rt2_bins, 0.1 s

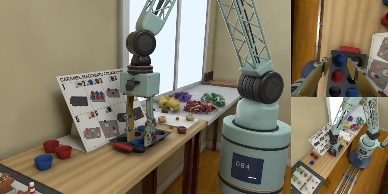R 481 -334 54, 0 0 -100, -3 -100 0, 62. Base. Camera 1216 133 397, -84 -50 -21, -52 85 2

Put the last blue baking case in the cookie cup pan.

0 130 127 135 128 128 128 153 128 128 128
